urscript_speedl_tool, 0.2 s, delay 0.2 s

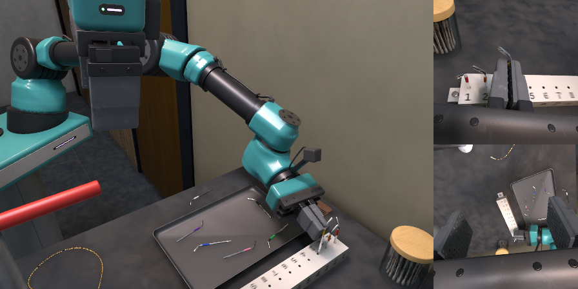R -110 130 303, -13 99 -5, -41 0 91, 94. L 185 446 424, 43 26 -86, -90 0 -44, 2. Camera 530, 0 53 85, 100 0 0

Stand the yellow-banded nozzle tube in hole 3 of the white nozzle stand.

speedl(in_tool([0.000, 0.000, 0.000, 0.00, 0.00, 0.00]), a=5) # right
rq_move(1) # right
speedl(in_tool([-0.011, 0.006, 0.002, 0.00, 0.00, 0.00]), a=5) # left
rq_move(254) # left
